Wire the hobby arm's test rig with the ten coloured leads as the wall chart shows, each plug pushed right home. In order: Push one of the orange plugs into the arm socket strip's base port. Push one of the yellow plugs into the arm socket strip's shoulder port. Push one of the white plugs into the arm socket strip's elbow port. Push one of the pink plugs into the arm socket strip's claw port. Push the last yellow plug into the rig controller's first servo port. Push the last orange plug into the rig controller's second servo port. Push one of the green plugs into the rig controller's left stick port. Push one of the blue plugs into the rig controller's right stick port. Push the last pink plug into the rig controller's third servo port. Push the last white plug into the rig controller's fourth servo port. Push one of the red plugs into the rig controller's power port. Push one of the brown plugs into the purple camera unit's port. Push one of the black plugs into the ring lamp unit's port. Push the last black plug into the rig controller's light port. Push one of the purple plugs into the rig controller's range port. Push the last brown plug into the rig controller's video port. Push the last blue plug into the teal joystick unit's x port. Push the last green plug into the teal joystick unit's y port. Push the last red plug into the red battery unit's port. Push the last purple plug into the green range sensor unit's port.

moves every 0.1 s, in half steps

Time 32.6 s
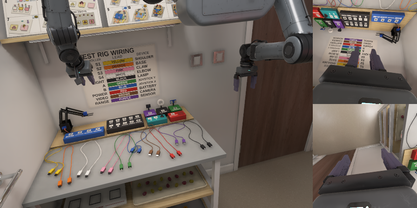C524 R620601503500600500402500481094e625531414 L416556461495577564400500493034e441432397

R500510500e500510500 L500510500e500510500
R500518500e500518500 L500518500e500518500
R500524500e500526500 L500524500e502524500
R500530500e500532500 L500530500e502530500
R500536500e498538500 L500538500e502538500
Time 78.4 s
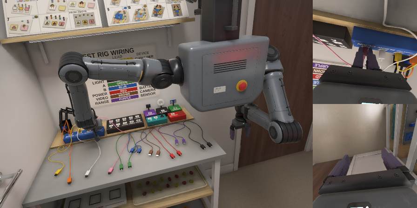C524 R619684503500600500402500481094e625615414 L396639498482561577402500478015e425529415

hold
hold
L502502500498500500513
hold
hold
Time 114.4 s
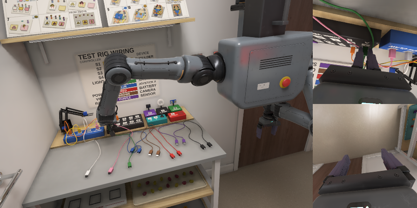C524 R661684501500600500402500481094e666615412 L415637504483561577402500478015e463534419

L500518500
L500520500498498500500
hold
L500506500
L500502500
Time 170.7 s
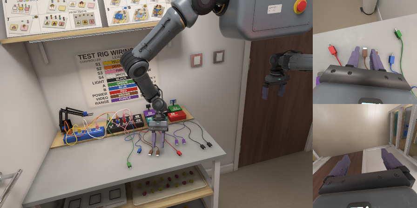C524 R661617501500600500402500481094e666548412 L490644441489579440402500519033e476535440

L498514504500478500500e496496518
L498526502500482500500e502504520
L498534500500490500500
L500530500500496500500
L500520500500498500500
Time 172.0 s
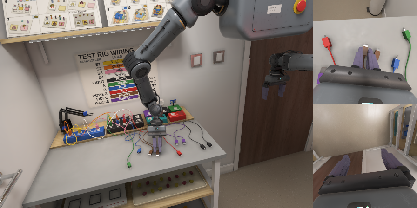C524 R661617501500600500402500481094e666548412 L489652442496578438400500507015e478538445

hold
hold
hold
L504490500508500498500
L504474500516500498500
L496456504522500499500
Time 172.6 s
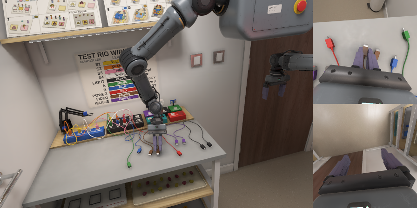C524 R661617501500600500402500481094e666548412 L489648442496583445400500508015e475534441

L496448518530498497500
L495448540534496497500
L493454562536494497500
L490462582536492497500
L488466592536492499500
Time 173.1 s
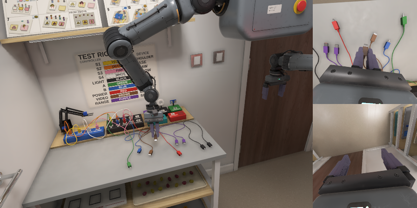C524 R661617501500600500402500481094e666548412 L487635457500597474400500503015e464513433

L488466596536492499500
L488468594536490499500
L488470594536490501500
L488472594536492501500
L488474592538492501500
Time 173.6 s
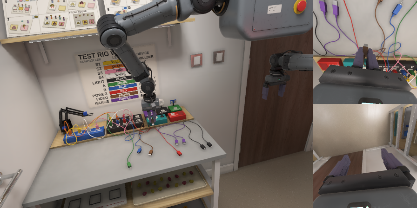C524 R661617501500600500402500481094e666548412 L484627484500600508400500494015e461502432

L488476590538492503500
L490480588536492503500
L490484586536492503500
L488488584536492505500
L488492582538492505500
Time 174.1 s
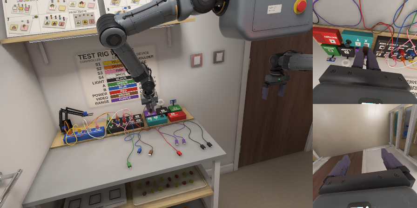C524 R661617501500600500402500481094e666548412 L481622505496593537401500488015e461502432

L490498580538492505500
L490502576536492507500
L490504574536494507500
L490506574536494507500
L492518568534494507500e530572509
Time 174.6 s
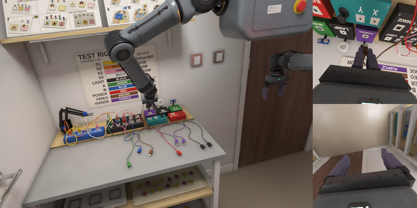C524 R661617501500600500402500481094e666548412 L478623529487572568402501481015e466516431

L495528560530494507500
L497540540520496504500
L498546520510498502500
L500538506504498502500
L502524502
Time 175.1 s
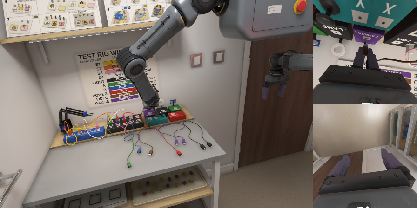C524 R661617501500600500402500481094e666548412 L477632536483562577402500478015e474532434

L502512500
hold
hold
hold
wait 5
L498502500
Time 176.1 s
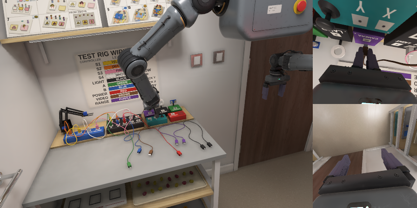C524 R661617501500600500402500481094e666548412 L477633536483562577402500478015e475533434

L498508500
L500510500
L500512500
L500512500
L500510500
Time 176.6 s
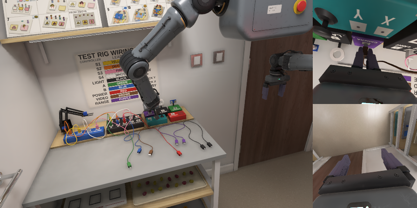C524 R661617501500600500402500481094e666548412 L477636536483562577402500478015e476535435

L500510500
L500512500
L500512500
L500516500
L500518500
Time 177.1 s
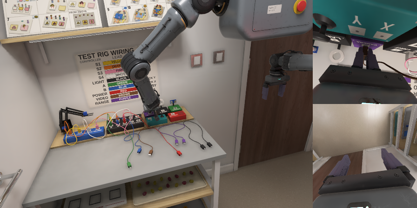C524 R661617501500600500402500481094e666548412 L477638536483561577402500478015e478537435

L500520500
hold
L500508498
L500504498
hold
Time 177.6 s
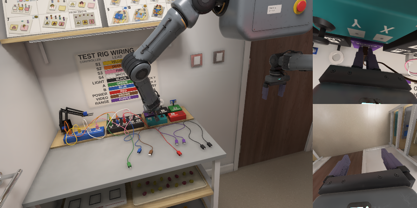C524 R661617501500600500402500481094e666548412 L477639536483562577402500478015e478537435

hold
L500500500500500500500
hold
hold
hold
L500500500500500500513
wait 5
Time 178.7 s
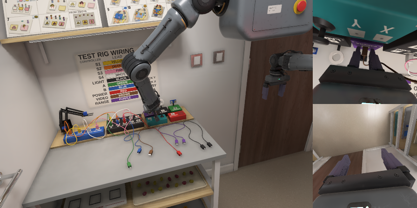C524 R661617501500600500402500481094e666548412 L477639536483561577402500478028e478537436

L500498498
L502486490498500500500
L506470480
L515454464492500498500
L531446447486500496503
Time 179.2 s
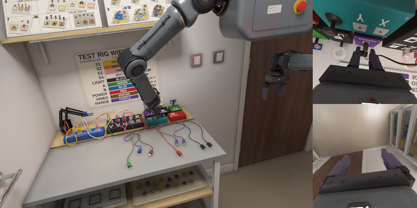C524 R661617501500600500402500481094e666548412 L479633532483564575402500478028e474531432

L546454437476498495500
L562472433468498493504
L568482436464498491500
L566486434464498491505
L566492432464498491500
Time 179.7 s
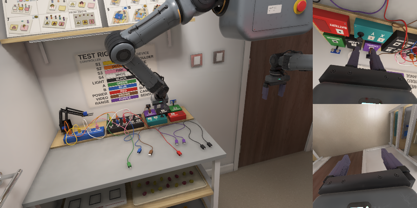C524 R661617501500600500402500481094e666548412 L495624514487583554403500476033e466516429

L570498432462496489500
L572502432462496489500
L570506430462498489500
L570512428462498489500e514536520
L570516430462496489500
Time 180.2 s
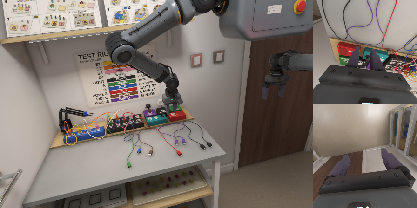C524 R661617501500600500402500481094e666548412 L514625494495597522404501473033e467519431

L572520430462496489500
L572522426462498489500
L572524426462498489500
L574526428462496489500
L576528426462496489500e545560535
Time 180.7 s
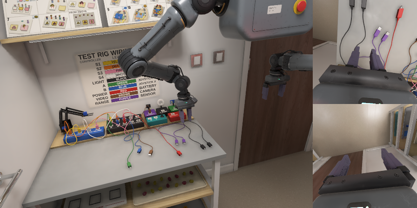C524 R661617501500600500402500481094e666548412 L533630474505599489405501470033e476536437

L576526426462498489500e537546551
L574526428462498489500e533536559
L572526430462496487500e531530561
L562526437464496489500e531524557
L549526449468498489500e531522551
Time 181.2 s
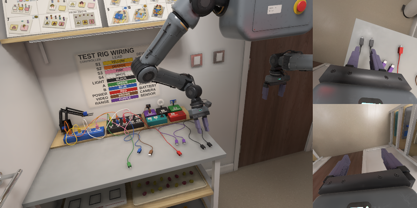C524 R661617501500600500402500481094e666548412 L552638455515589456405500467033e485545451

L535524467474498491500e525516545
L518522482480500494500e521512539
L508518492486500494500e515508524
L502512498492500496500
L500506498
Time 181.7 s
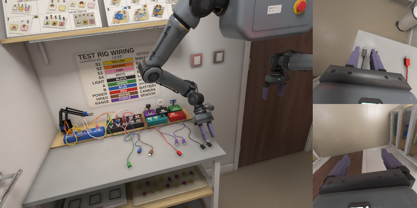C524 R661617501500600500402500481094e666548412 L557643450521579442406500467033e491548459

hold
hold
hold
L498512500500500500493
L498526500
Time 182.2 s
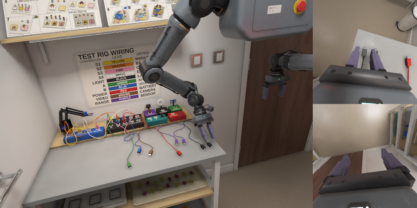C524 R661617501500600500402500481094e666548412 L557645450521579442406500467033e491549459

L500532500
L500532500
L500526500
L500518502
hold
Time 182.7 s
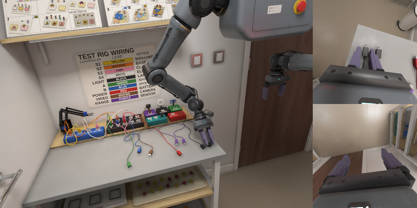C524 R661617501500600500402500481094e666548412 L557652450521578442406501467026e495551460

hold
L500502500500500500474
hold
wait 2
L502502502
hold
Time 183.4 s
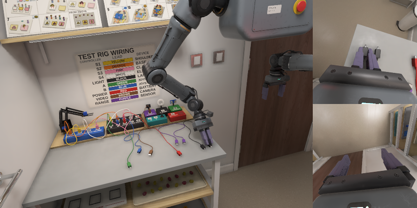C524 R661617501500600500402500481094e666548412 L557652450521578441406500467015e495551460

hold
hold
L502490502508498502500
L502476502514498504500
L496458504522500507500
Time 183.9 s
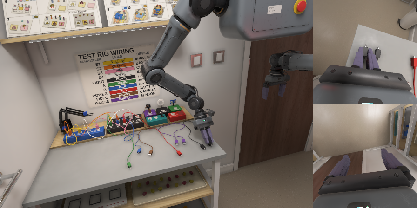C524 R661617501500600500402500481094e666548412 L557649450520582446406500466015e492550458

L490448516528502509500
L475448537532502511500
L463454559534502513500
L450462577534502513500
L446466587534504511500
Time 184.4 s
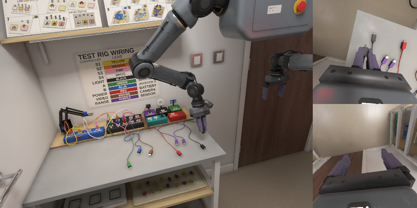C524 R661617501500600500402500481094e665548412 L549636463509596473405500468015e480540454

L442468591534504511500e464454501
L442468591534502511500e464454499
L442470593534502511500e468456491
L442470591534504511500e470458485
L444472589536504511500e472458481
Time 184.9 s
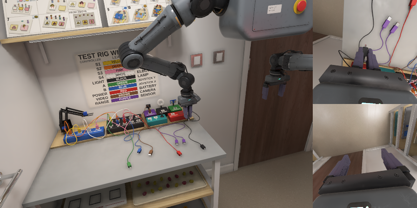C524 R661617501500600500402500481094e666548412 L535628485500600501404500471015e471528452

L446476589536504509500
L448480585536504509500
L448484585536502509500
L448490581536502509500
L450492579538504509500
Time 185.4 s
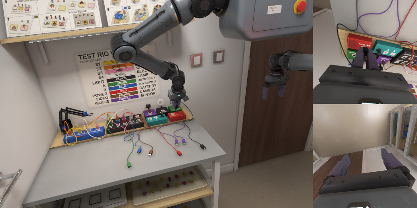C524 R661617501500600500402500481094e666548412 L519623511491593536403500474015e466519447

L452496577538504509500
L450500575536502509500e504508504
L452502575538502509500
L454506573538502509500
L460518563534502509500
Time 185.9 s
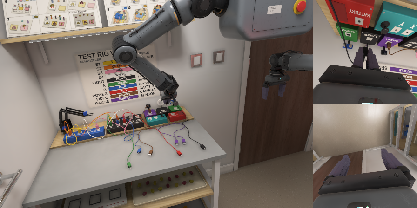C524 R661617501500600500402500481094e666548412 L505622532485574565403501477015e468522447

L465528555528502507500
L477538537520502504500
L490544520510502502500
L500538506
L502524502502500500500
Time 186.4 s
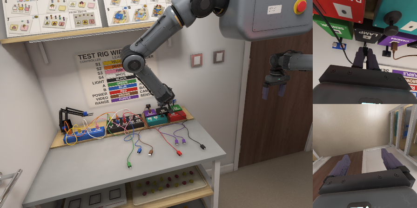C524 R661617501500600500402500481094e666548412 L500631541483562576402500478015e474532451

L500512500
hold
hold
hold
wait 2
L500502500
